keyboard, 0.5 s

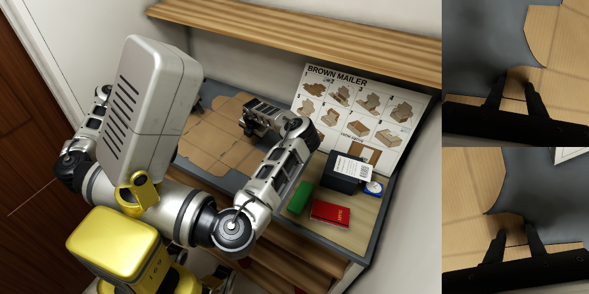R 93 821 810, 6 96 28, 77 13 -63, 36. L -149 820 1005, 34 91 24, 77 -12 -62, 37. Base. Camera 838, -4 73 68, 100 5 0

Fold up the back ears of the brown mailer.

R> d56 s8 q11 x1 L> d25 f1 s57 k5 q10 j3 x1
